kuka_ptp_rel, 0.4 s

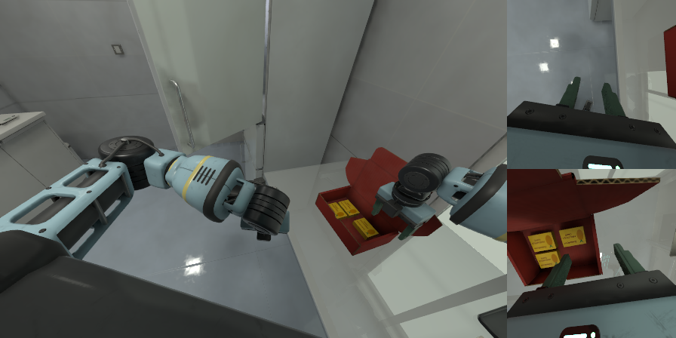R joints 93 49 -88 97 76 -90 104, 494 -307 138, 5 -14 -99, -83 -55 4, 79. L joints 96 22 -97 122 59 -94 109, 388 56 144, 39 6 -92, 14 -99 -1, 41. Torso joints 500. Base. Head 14 40. Camera 120 21 594, 74 18 -65, 24 -97 0

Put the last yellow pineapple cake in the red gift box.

R: PTP_REL {A1 -1.73, A2 16.90, A3 6.41, A4 5.35, A5 17.02, A6 -0.60, A7 -13.98}
R: GRIP(82.2)
